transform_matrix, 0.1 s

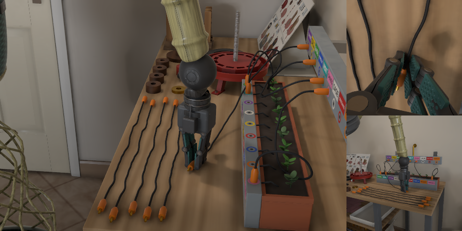R 673 -295 18, 0 0 -100, 84 -55 0, 13. Base. Camera 494 -1295 642, 11 89 -45, 99 -12 0
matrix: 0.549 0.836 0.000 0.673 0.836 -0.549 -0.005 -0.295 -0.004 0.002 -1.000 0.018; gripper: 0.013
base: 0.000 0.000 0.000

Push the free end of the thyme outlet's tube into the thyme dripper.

matrix: 0.556 0.831 0.010 0.674 0.831 -0.556 0.012 -0.293 0.015 0.002 -1.000 0.032; gripper: 0.000
